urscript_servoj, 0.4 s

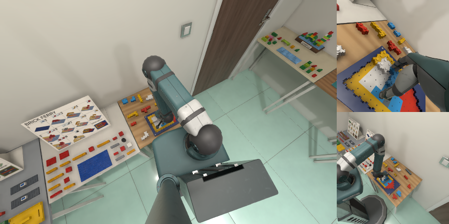R joints -19 74 128 -53 0, 374 125 46, -8 -3 -100, 94 33 -9, 76, tips 15 1 125, 21 93 126, 4 91 126. Torso joints 825. Base. Camera -1 157 994, 40 -11 -91, -27 -96 0
servoj([-0.3348, 1.2849, 2.2279, -0.9286, 0.0009])
rq_move(53)
set_thumb([0.015, 0.001, 0.125])
set_index([0.021, 0.093, 0.126])
set_middle([0.004, 0.091, 0.126])
set_torso([0.825])
set_base([0.000, 0.000, 0.0000])

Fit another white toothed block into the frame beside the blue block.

servoj([-0.5092, 1.2897, 2.2646, -1.0035, 0.1487])
rq_move(88)
set_thumb([0.015, 0.011, 0.124])
set_index([0.021, 0.097, 0.125])
set_middle([0.004, 0.081, 0.126])
set_base([0.000, 0.000, -0.0001])
